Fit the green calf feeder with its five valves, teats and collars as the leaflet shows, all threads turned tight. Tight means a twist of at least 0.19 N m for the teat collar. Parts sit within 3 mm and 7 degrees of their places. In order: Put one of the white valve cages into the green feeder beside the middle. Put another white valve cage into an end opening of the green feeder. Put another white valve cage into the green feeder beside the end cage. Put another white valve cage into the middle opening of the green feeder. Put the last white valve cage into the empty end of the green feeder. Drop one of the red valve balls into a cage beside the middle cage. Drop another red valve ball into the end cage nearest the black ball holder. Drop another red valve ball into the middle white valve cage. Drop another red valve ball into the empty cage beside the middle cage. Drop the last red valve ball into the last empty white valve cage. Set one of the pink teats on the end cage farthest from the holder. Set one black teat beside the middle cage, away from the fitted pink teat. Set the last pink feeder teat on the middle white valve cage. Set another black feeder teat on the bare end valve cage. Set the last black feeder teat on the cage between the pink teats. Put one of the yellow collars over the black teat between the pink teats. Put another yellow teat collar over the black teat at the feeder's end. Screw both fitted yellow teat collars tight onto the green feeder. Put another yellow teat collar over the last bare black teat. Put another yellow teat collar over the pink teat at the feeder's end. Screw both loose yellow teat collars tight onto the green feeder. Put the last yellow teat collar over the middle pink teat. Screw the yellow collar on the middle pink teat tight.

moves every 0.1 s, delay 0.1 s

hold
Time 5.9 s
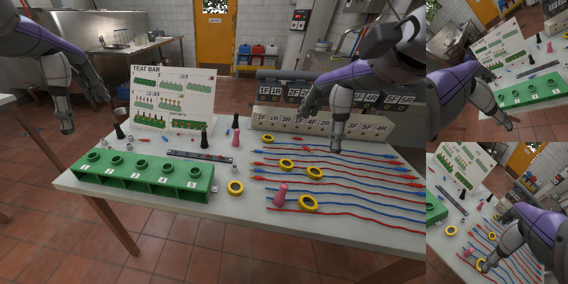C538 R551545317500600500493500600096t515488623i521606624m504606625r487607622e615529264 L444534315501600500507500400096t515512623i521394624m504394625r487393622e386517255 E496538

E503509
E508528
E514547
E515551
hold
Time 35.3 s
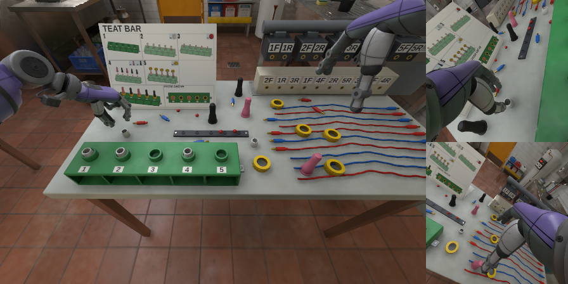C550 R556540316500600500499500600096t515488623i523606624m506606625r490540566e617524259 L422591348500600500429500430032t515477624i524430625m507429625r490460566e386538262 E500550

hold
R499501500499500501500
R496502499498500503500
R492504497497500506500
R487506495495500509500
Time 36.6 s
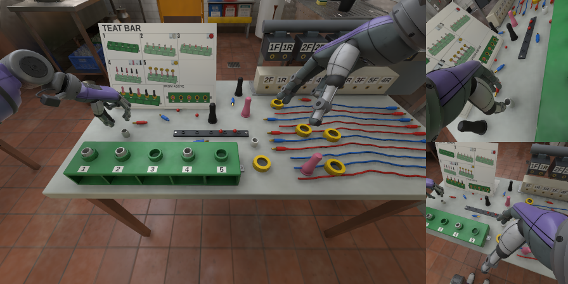C550 R534544305449579467498538593096t515488623i523606624m506606625r490540566e617528259 L422591348500600500429500430032t515477624i524430625m507429625r490460566e386537262 E500550

R468480487466513533500
R471473492461515535500e501508497
R477467500457517535500
R484463509452518534500
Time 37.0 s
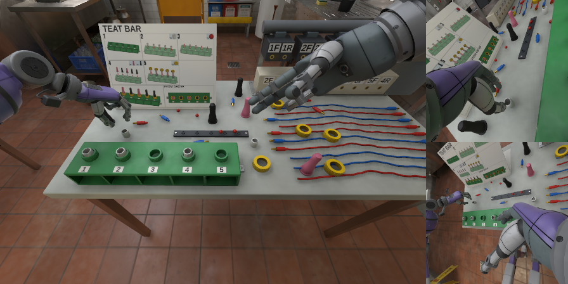C550 R520534299416526453486574566096t515488623i523606624m506606625r490540566e617532259 L422592348500600500429500430032t515477624i524430625m507429625r490460566e386538262 E500550

R491460519447519535500
R500463529445518534500
R508468539442518534500e501510496
R509474549440517536500e498510501
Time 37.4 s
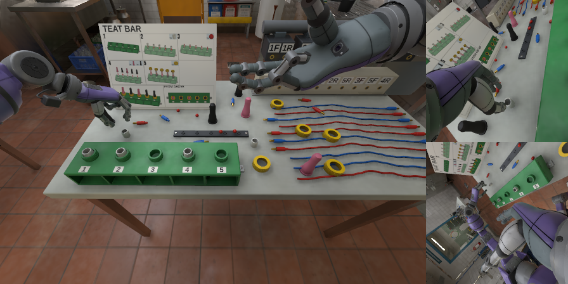C550 R515516307411458485456589511096t515488623i523606624m506606625r490540566e618537258 L422592349500600500429500430032t515477624i524430625m507429625r490460566e386538262 E500550

R499482553441515535500e492510512
R486493553443513532500e486513521
R478507548446511527500e482513525
R475523543445510523500e481511525
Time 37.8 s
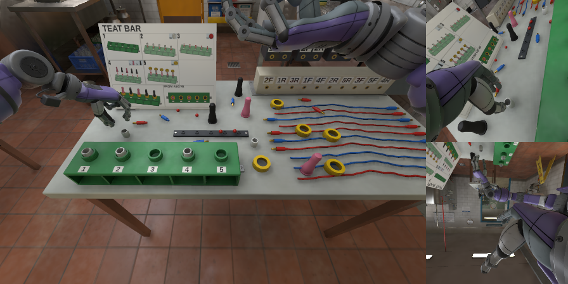C550 R516507331442436551419545464096t515488623i523606624m506606625r490540566e615541262 L422591348500600500429500430032t515477624i524430625m507429625r490460566e386537262 E500550

R474536537444509519500
R479540533446510515500
R491532530452513510500
R503525528456516505500e490484516
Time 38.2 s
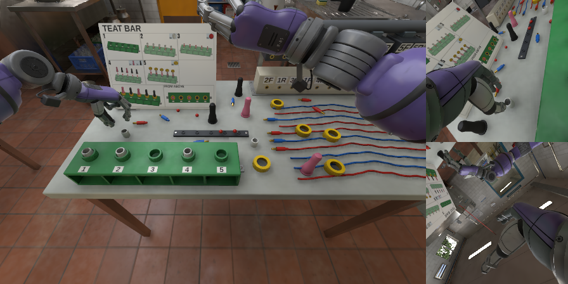C550 R508521348465481592408490463096t515488623i523606624m506606625r490540566e607544272 L422591348500600500429500430032t515477624i524430625m507429625r490460566e386537262 E500550

R511519521461517502500
R513519511462516500500
R515521503462516500500
R521525498461516500500
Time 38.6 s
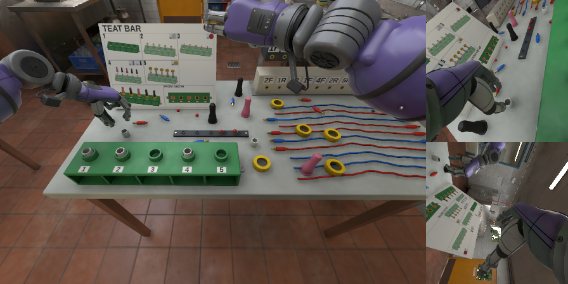C550 R511533358487536592404472497096t515488623i523606624m506606625r490540566e603537278 L422591348500600500429500430032t515477624i524430625m507429625r490460566e386537262 E500550

R527527494462516503500
R530526491463516505500
R528522487465515506500
R524517484468513506500
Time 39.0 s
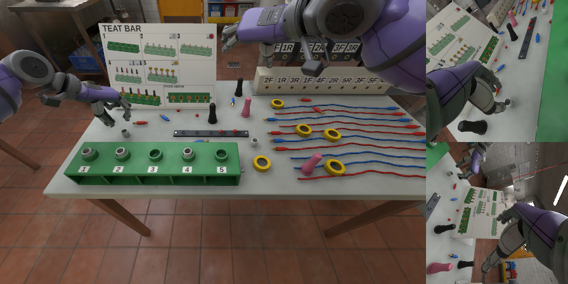C550 R522545354502579561408477533096t515488623i523606624m506606625r490540566e603532278 L422591348500600500429500430032t515477624i524430625m507429625r490460566e386537262 E500550

R520513481471511505500
R515509481475508504500
R512506482479507504500
R509503485483505503500
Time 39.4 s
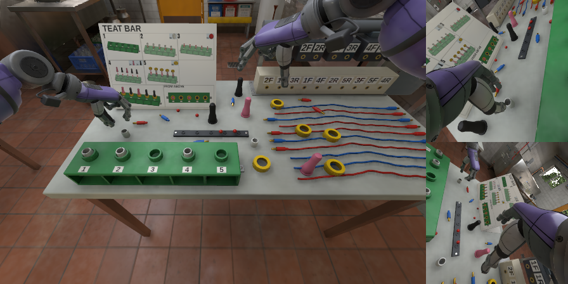C550 R531552346503597524416489554096t515488623i523606624m506606625r490540566e604530277 L422591348500600500429500430032t515477624i524430625m507429625r490460566e386537262 E500550

R508502487486504502500
R505500490489503501500
R503500493493502501500
hold
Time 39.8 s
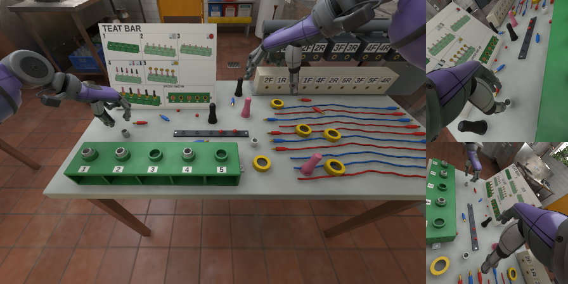C550 R534553339501600503420499560096t515488623i523606624m506606625r490540566e604529277 L422591348500600500429500430032t515477624i524430625m507429625r490460566e386537262 E500550

R501500499499500500500
hold
hold
hold
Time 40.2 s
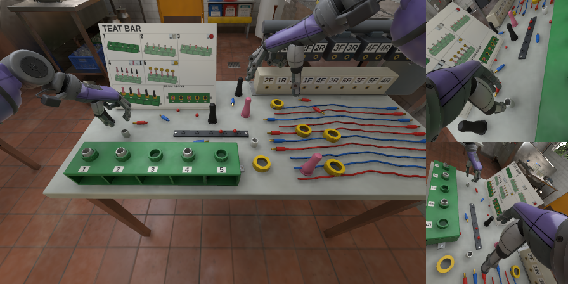C550 R534552338500600500421500561096t515488623i523606624m506606625r490540566e605529277 L422591348500600500429500430032t515477624i524430625m507429625r490460566e386537262 E500550

R500511500t500505501i500491501m500494500 L500510500
R500523500t500511501i500486501m500489500 L500520500500499499500
R500535500t500511501i500487500m500488500 L500524500
R500542501t500512500i501489500m500488500 L500522500
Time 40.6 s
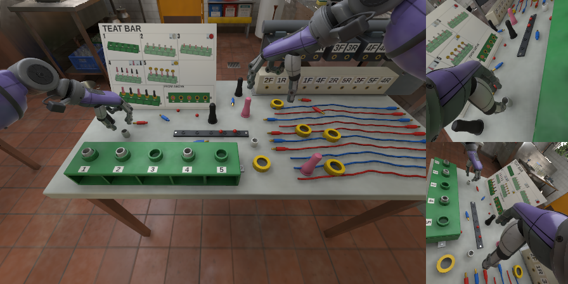C550 R534558338500600500421500561085t515496624i523594625m506598625r490540566e605531276 L422596348500600500429500429032t515477624i524430625m507429625r490460566e386539262 E500550

R500547500t500512500i501488500m500488500 L500519500
R500548500t500512500i500487500m500488500e503516494 L501515500
R500547500t500512500i500488500m500488500
R500545500t500511500i500493500m500488500 L500503500
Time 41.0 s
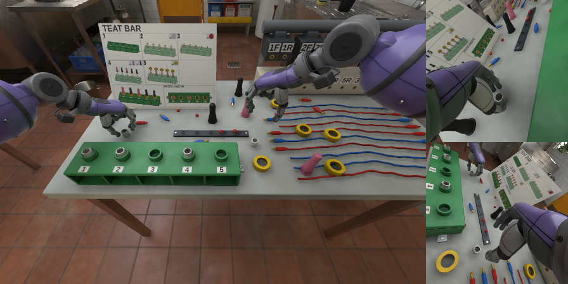C550 R534577338500600500421500561055t515511624i524578625m506582625r490540566e606538274 L422603348501600500429500429032t515477624i524430625m507429625r490460566e387542263 E500550

R500536500t500510500i500495500m501490500
R500525500t500504500i500496500m501495500
R500513500t500503500m500497500
R500505500t500501500i500499500
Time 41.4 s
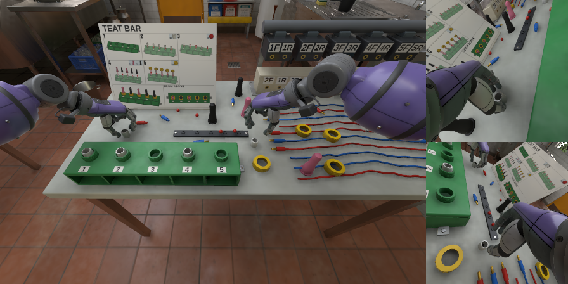C550 R534591338500600500421500561036t515521624i524571625m507571625r490540566e606544272 L422604349501600500429500429032t515477624i524430625m507429625r490460566e387542263 E500550

Rt500507499i499497499m500496499r500500499
Rt500501500i500499500m500499500r500499500
R500501500t500501500i500501500m500501500r500500501
R500510499t500499500r500500501
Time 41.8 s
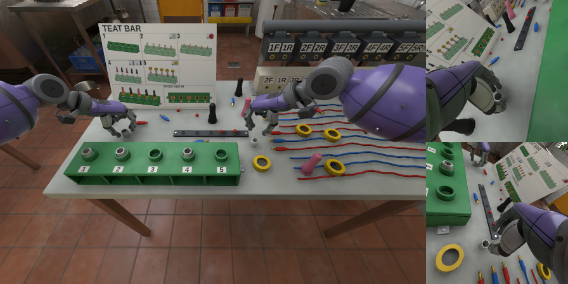C550 R534591339500600500421500561030t515524624i524569625m506569625r490540566e606545272 L422604348501600500429500429032t515477624i524430625m507429625r490460566e387542263 E500550

R500519499
R500523499
R500522500500501501500
R500519499
